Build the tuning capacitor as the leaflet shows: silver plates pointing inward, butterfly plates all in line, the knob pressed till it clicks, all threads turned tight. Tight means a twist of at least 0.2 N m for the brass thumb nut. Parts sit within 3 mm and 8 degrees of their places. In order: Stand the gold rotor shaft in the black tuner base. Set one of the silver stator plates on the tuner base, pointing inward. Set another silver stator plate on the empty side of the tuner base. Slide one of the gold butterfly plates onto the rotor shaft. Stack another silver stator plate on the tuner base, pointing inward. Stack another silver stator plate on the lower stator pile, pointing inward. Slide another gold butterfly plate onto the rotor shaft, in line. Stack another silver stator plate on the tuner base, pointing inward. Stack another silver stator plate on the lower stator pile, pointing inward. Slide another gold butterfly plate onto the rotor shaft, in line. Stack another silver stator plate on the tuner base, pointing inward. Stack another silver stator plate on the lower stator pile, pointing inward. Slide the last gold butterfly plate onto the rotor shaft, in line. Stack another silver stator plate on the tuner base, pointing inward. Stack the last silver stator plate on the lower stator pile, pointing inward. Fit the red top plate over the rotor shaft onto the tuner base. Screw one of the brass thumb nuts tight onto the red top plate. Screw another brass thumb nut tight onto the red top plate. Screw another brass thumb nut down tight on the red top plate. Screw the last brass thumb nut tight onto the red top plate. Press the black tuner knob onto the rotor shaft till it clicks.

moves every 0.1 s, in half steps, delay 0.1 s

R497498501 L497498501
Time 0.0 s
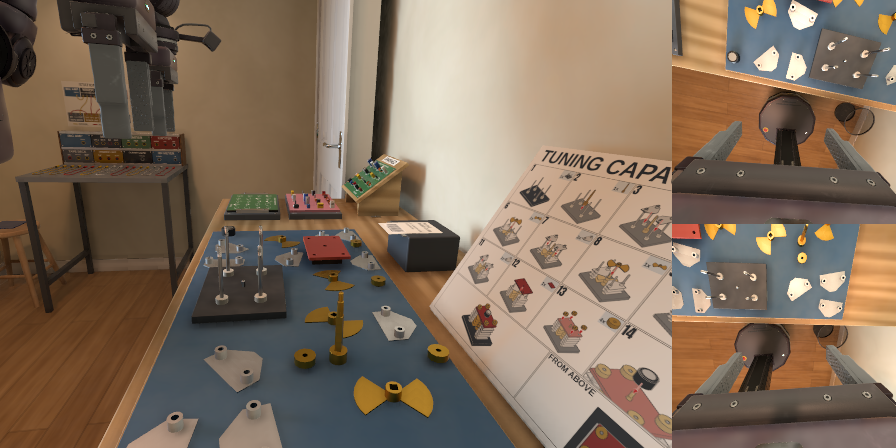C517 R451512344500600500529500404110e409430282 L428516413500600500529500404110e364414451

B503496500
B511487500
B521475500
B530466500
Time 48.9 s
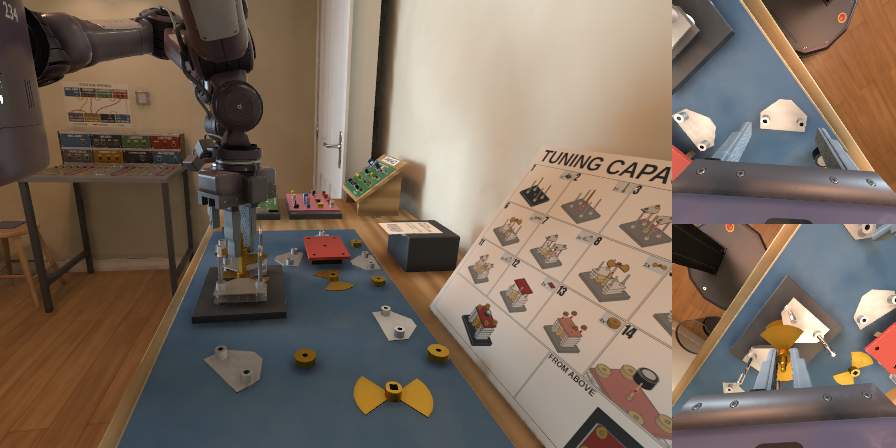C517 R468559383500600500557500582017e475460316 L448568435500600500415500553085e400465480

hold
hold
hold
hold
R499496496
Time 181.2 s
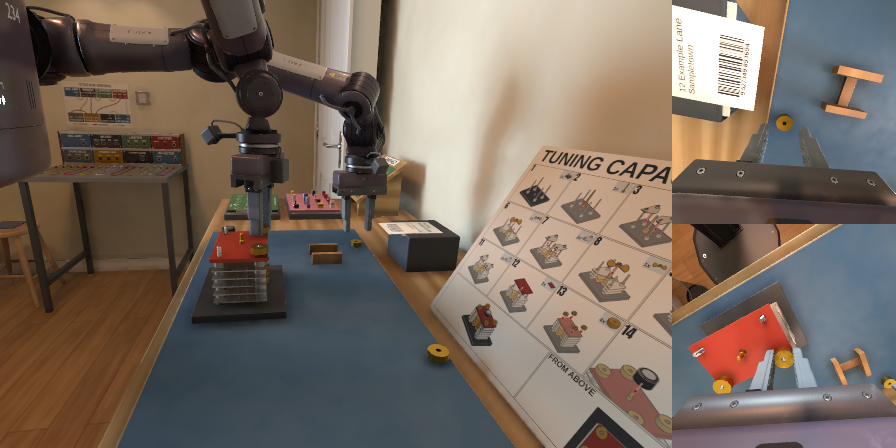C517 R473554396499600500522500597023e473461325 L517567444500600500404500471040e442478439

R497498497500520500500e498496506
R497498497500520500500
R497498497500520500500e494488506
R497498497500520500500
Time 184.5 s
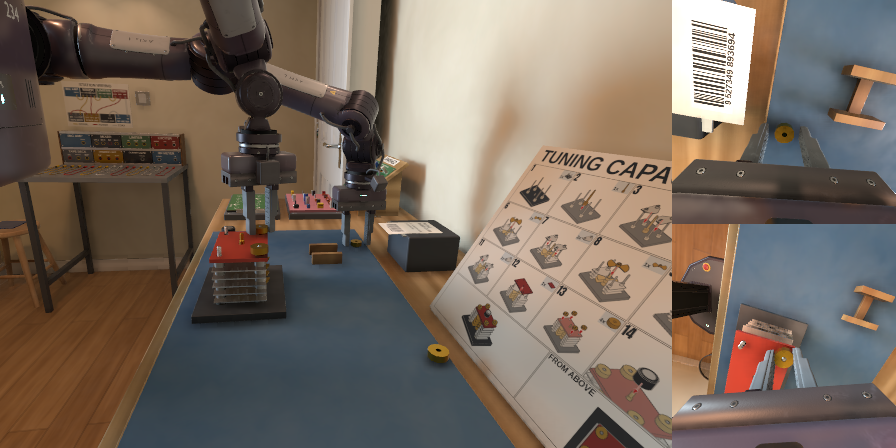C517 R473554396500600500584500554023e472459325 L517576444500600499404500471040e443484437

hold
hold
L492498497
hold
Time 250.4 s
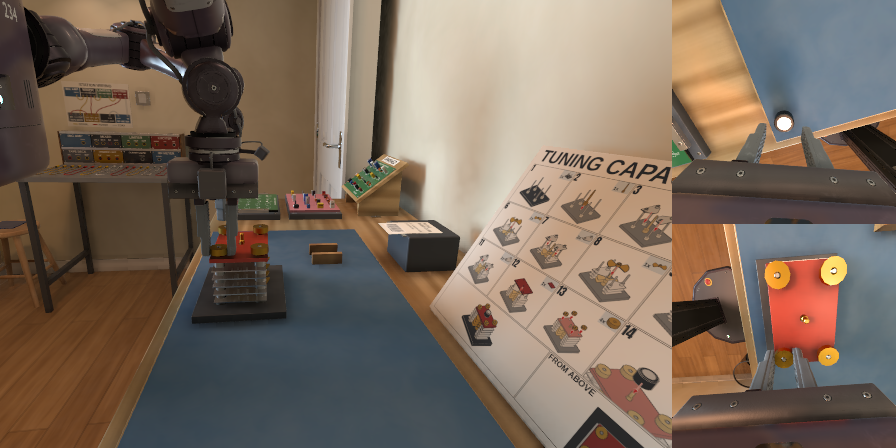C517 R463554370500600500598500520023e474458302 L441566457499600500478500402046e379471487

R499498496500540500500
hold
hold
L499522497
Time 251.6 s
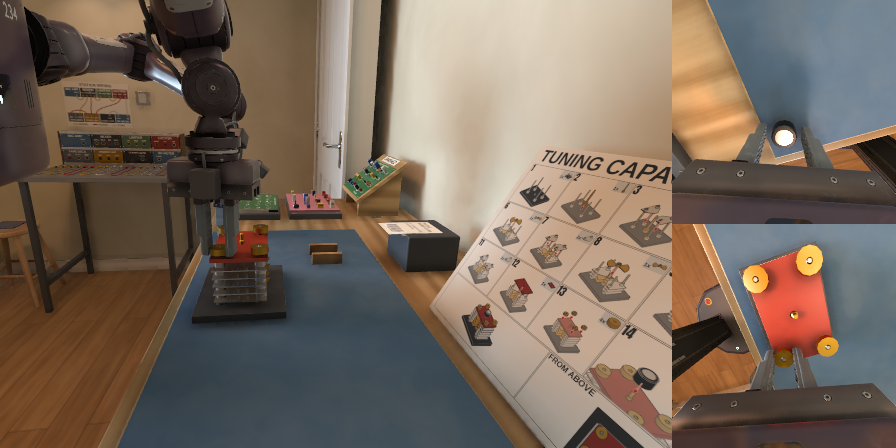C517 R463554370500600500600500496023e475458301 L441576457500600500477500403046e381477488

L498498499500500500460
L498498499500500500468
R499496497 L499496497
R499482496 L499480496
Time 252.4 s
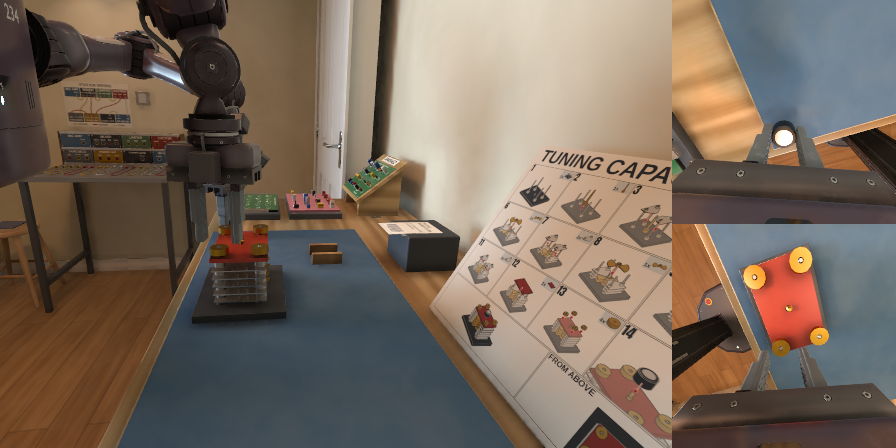C517 R464547367501600500600499495038e471452297 L442567455500600500476500403031e380475487

R545486399e470492406 L532410412502516501500e567420469
R549496392e460494409 L536440400501520503500e583424458
R549498394e461506414 L536470394499522502500e590446452
R544500401e465518421 L537490392498522499500e594466447
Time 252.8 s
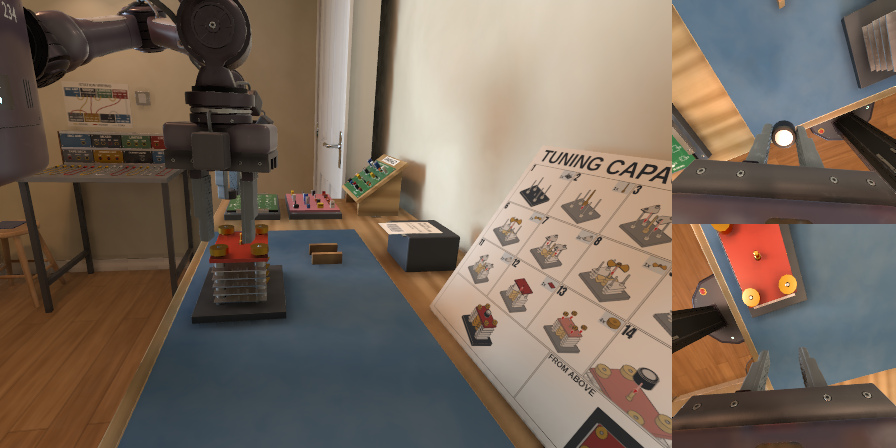C517 R474542347500600501600500495038e464449276 L448549437500600501465501406031e393460481

R541498411e467522433 L537498392498522499500e596478441
R530498434e476518455 L537500392498522499500e592484433
R517498459 L539498393498522499500e586488427
R507498481 L538498395498522499500e580494420
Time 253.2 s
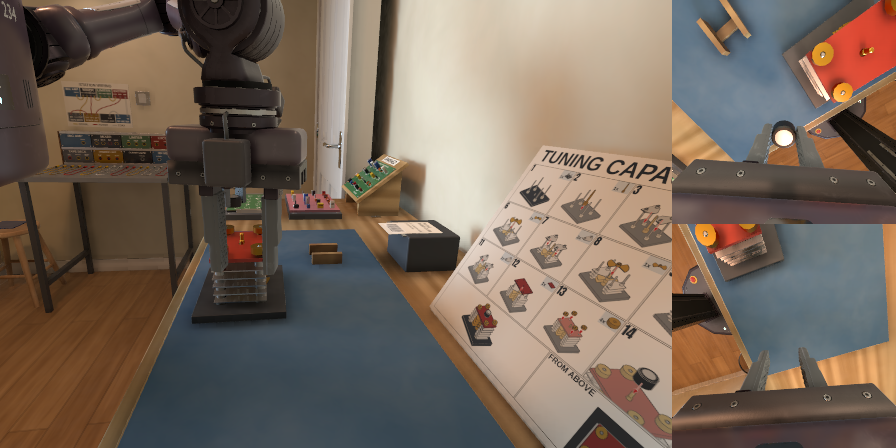C517 R483542328500600501600500495038e456453261 L457548413499600501449500414031e414454468

R501498496 L535500398499522497500e570496417
L531500409499518497500
R497498501500500500500 L525498424500514500500
L516498450500510500500
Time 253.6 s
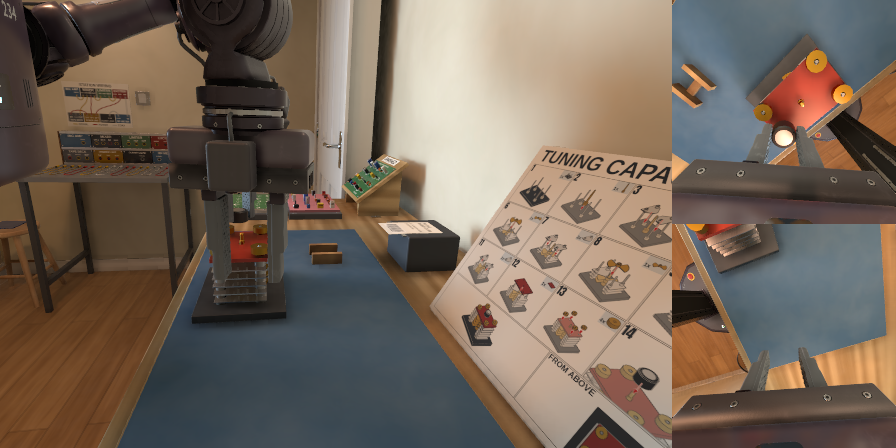C517 R484542325500600500600500495038e455454259 L466548388500600500435500424031e431452446

L508498471498508499500
L502498488
hold
hold
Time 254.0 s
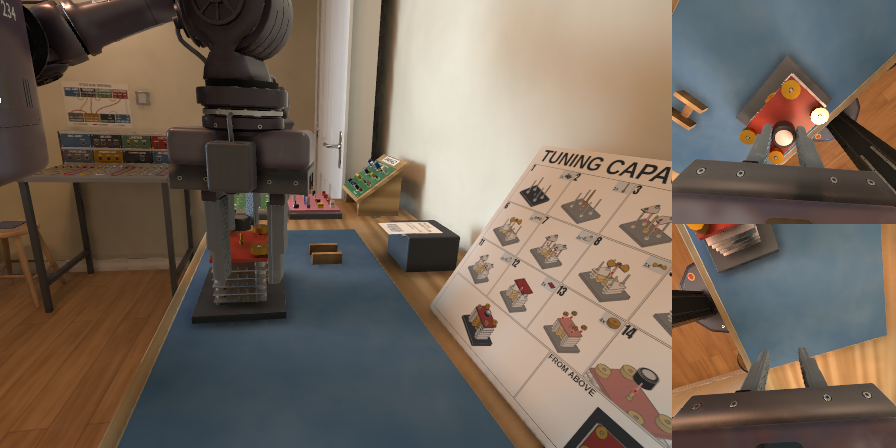C517 R484542325500600500600500495038e455454259 L468548382500600500432500427031e433453443

hold
hold
hold
R497498503 L496500505
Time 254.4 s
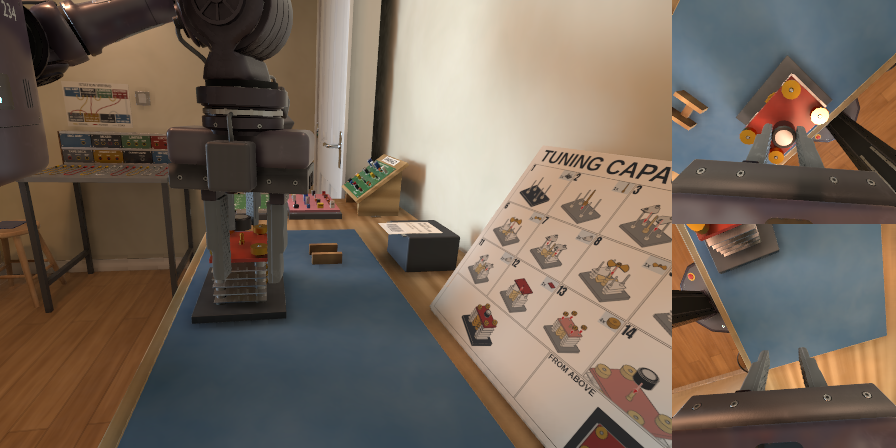C517 R484542325500600500600500495038e455454259 L468548382500600500432500427031e433453443

R496498505 L497500508
hold
hold
hold
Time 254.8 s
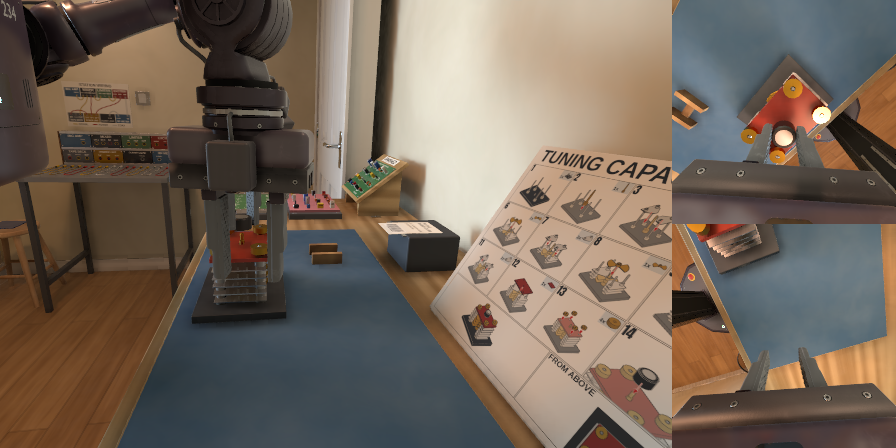C517 R484542326500600500600500495038e455454260 L468548383500600500432500427031e433453444

hold
L496502501
L498506499
L498508499
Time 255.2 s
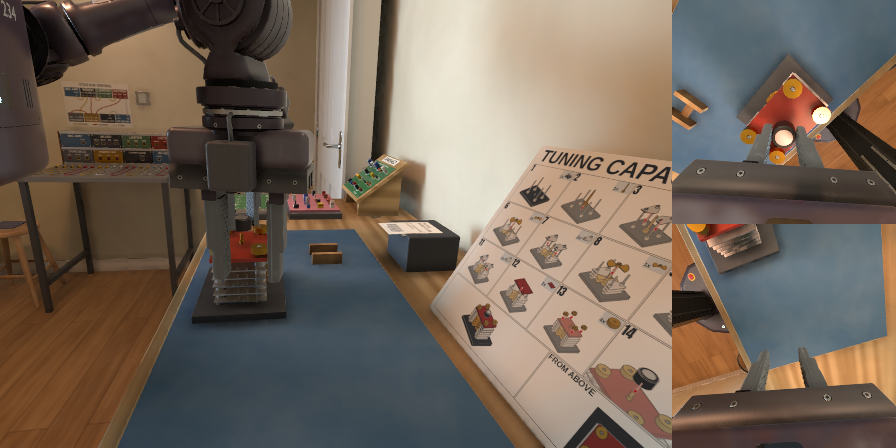C517 R484542325500600500600500495038e455454259 L468548383500600500432500427031e433453444

L497508501
L497508503
L497508501
L497510501
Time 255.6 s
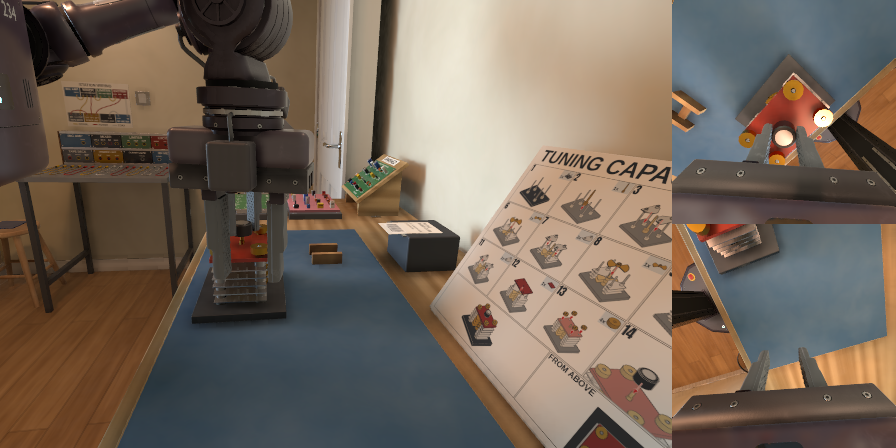C517 R484542325500600500600500495038e455454259 L468550383500600500432500427031e434454443

L497510501
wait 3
L496502501
L497506501
L497508501
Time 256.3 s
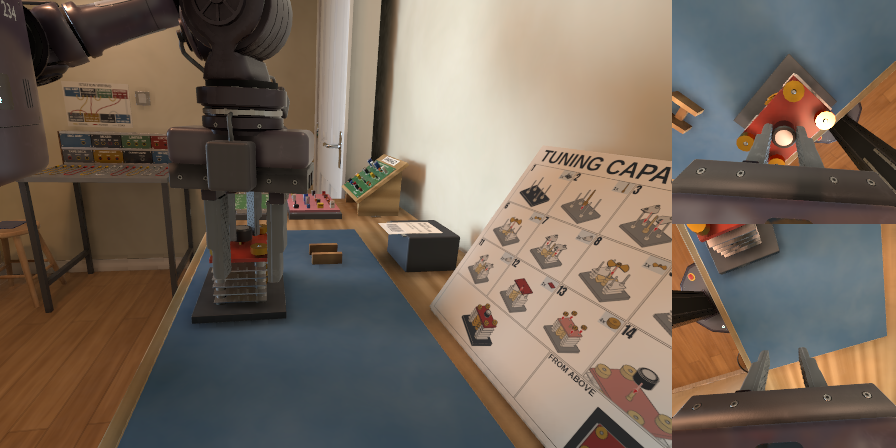C517 R484542325500600500600500495038e455454260 L468552383500600500432500427031e434455443

R497498501 L497512501
L497516501
L497520501500500500500
hold
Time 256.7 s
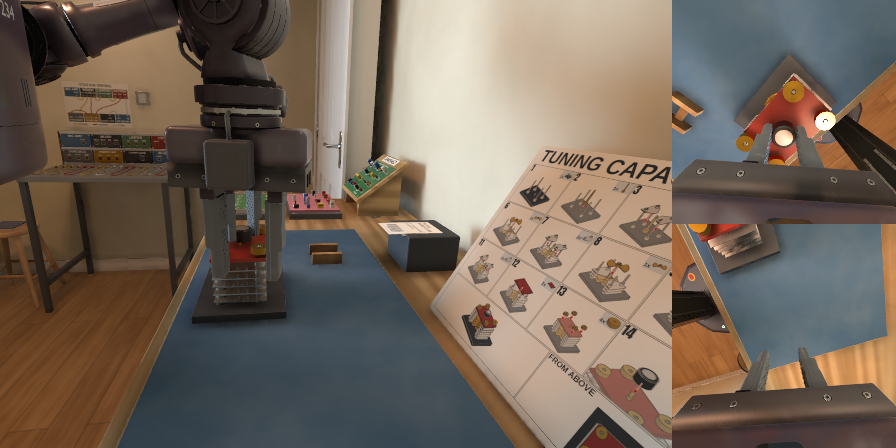C517 R484541325500600500600500495038e455454260 L468552383500600500432500427031e435456443

hold
L497524503
L497528503e504506495
L495530502e506510494
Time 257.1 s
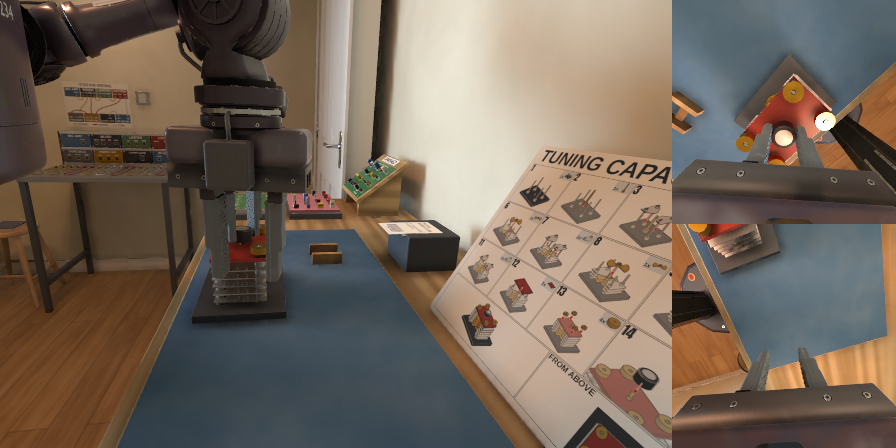C517 R484541325500600500600500495038e456454260 L468552383500600500432500427031e435456443

L495532502
hold
hold
L495518502
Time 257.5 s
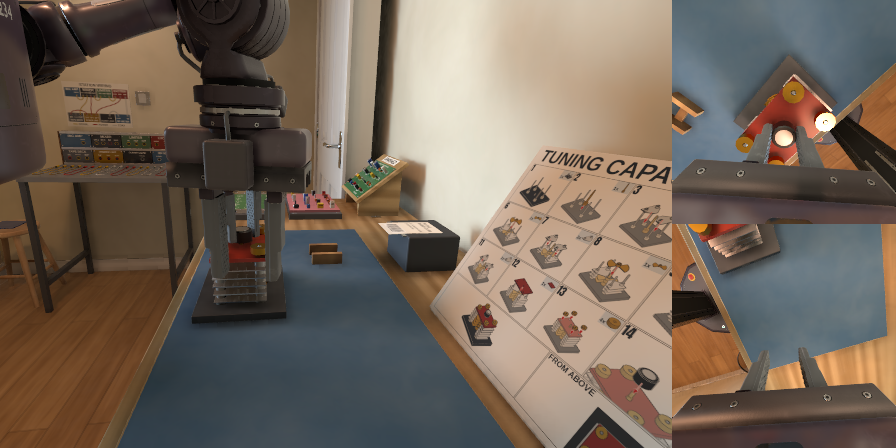C517 R484541325500600500600500495038e456454260 L468553382501600500432501427031e434455443

L495504502
L495498502
L495494502
L495490502
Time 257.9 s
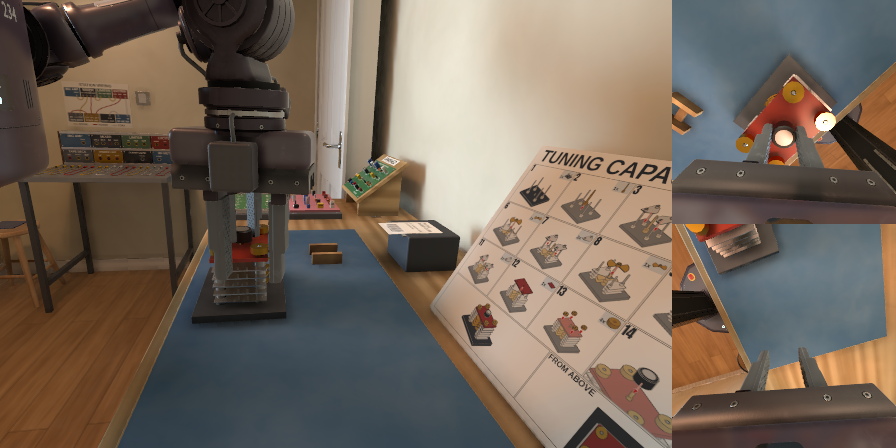C517 R484542325500600500600500495038e455454260 L468553382500600500432500427031e434455443

L495486502
hold
hold
L497498501
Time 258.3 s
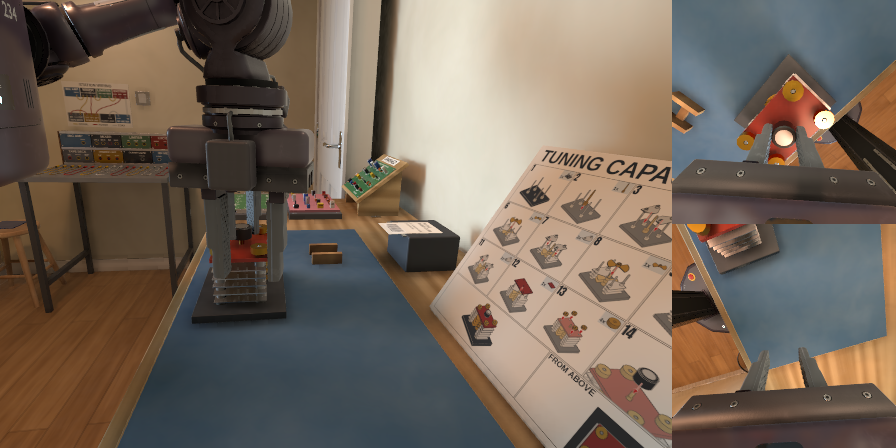C517 R484541325500600500600500495038e455454259 L468552383500600500432500427031e434454443

L497502501
L497504501
L497504501500500500513
L497502501
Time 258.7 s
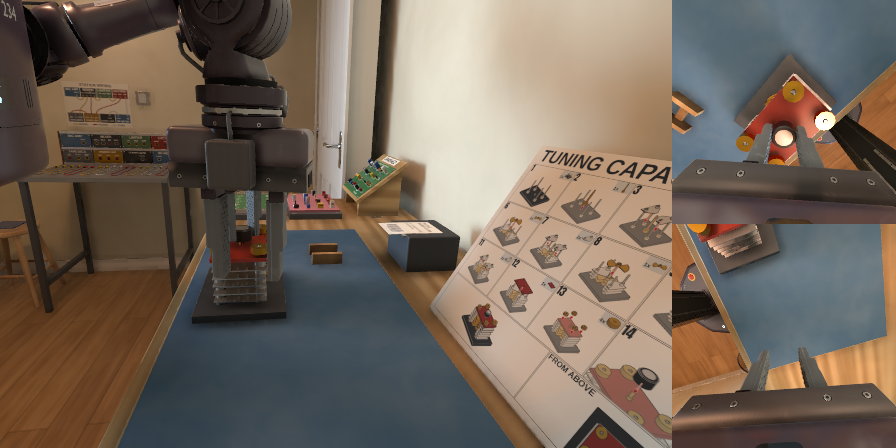C517 R484541325500600500600500495038e455454259 L468552383500600500432500427031e434455443

hold
hold
L497496503
L497482503
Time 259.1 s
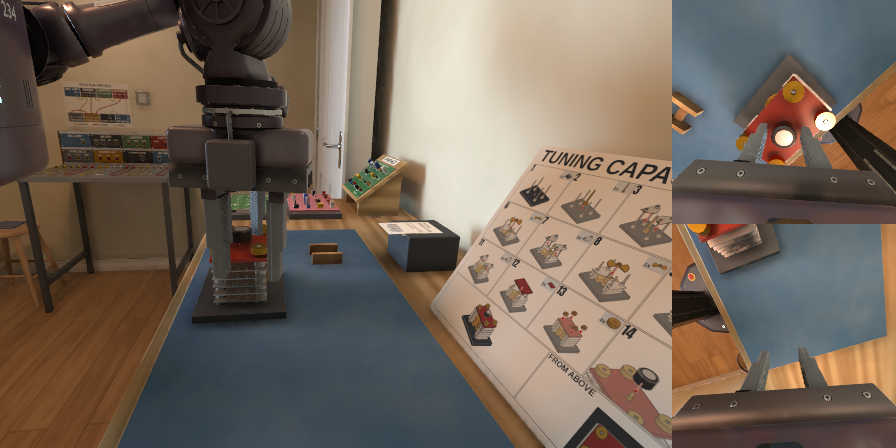C517 R484541325500600500600500495038e455454259 L468552383500600500432500427044e434455443

L496464505
L490452522
L481450546e464472536
L473466575e450478556
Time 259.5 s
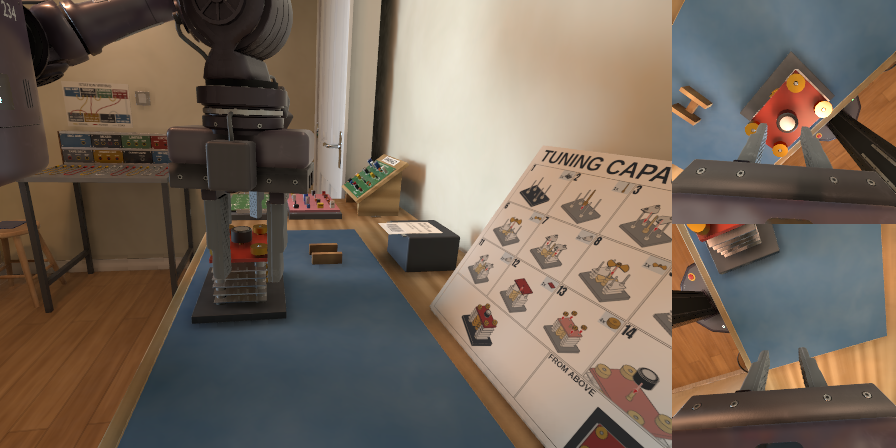C517 R484542325500600500600500495038e455454259 L467544386500600500432500427044e431452446

L464488600
L460498611
L461500614
L460500611e421510567
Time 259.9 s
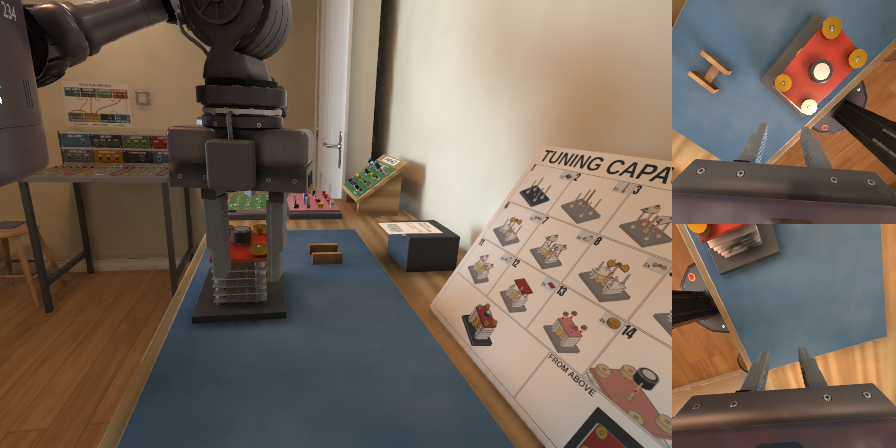C517 R484541326500600500600500495038e455454259 L459541411500600499432500427044e413451466

L460500611e417512559
L461498607e417518553
L465500598e425524543
L474500572e446520527
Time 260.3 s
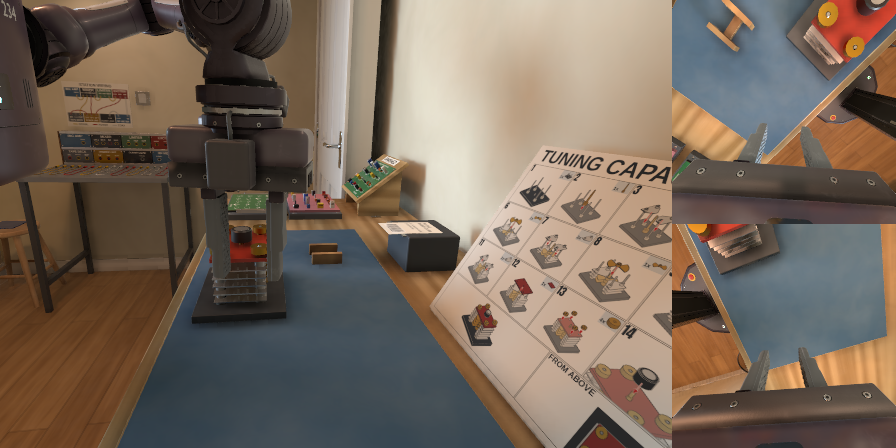C517 R484541326500600500600500495038e455454259 L452541432500600499432500427044e398453477

L484500545
L493498521
hold
hold
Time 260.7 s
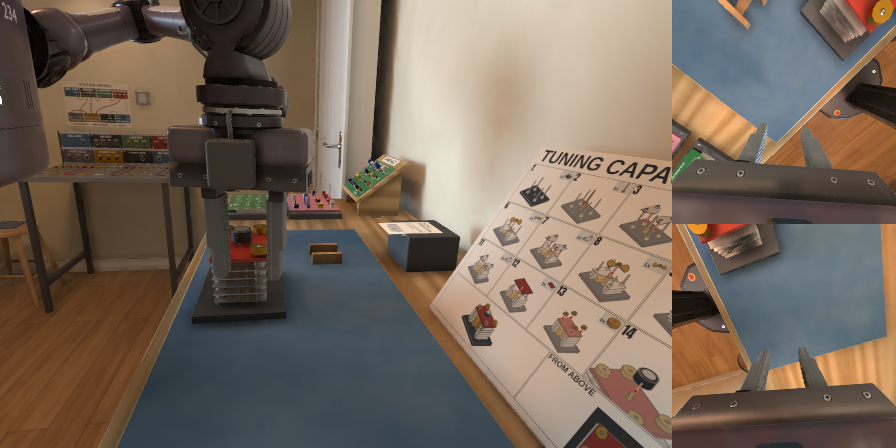C517 R484541326500600500600500495038e455454259 L449542441500600499432500427044e389457481

hold
hold
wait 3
L499498497
hold
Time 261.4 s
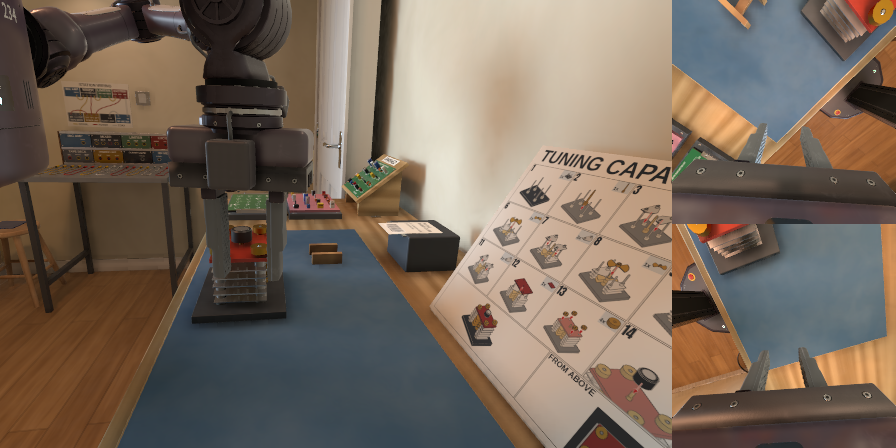C517 R484541326500600500600500495038e455454259 L449542441500600500432500427044e389457481

hold
hold
hold
hold
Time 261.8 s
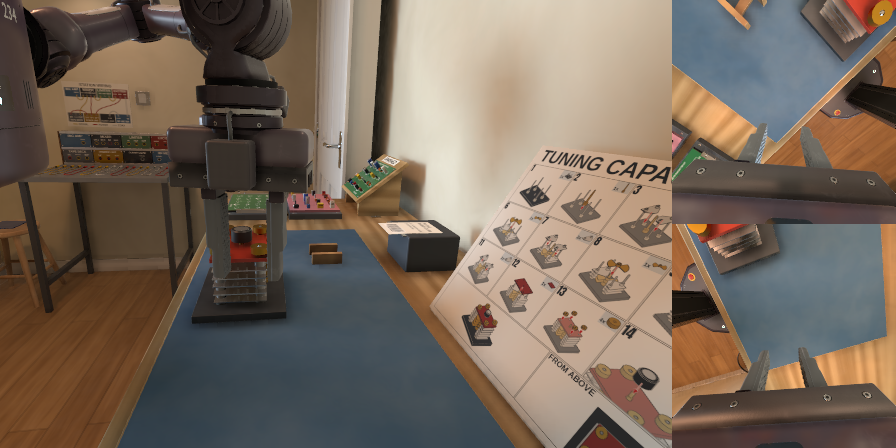C517 R484541326500600500600500495038e455454259 L449541440500600500432500427044e389457481

hold
hold
hold
hold
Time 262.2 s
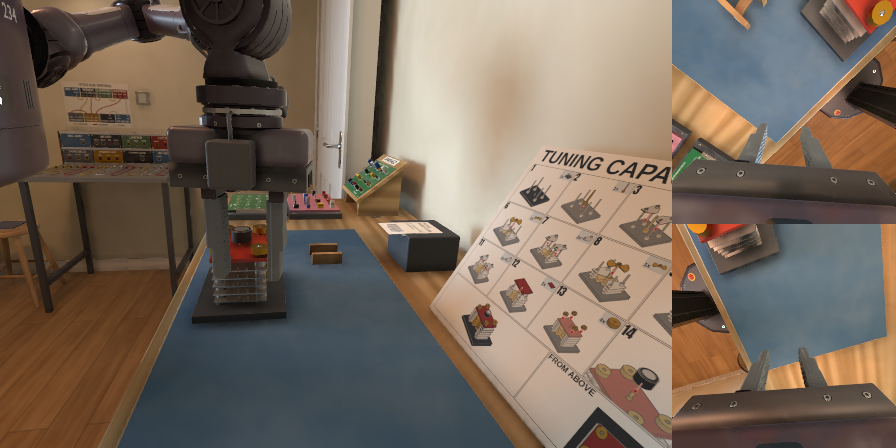C517 R484541326500600500600500495038e455454259 L449541440500600500432500427044e389457481

done
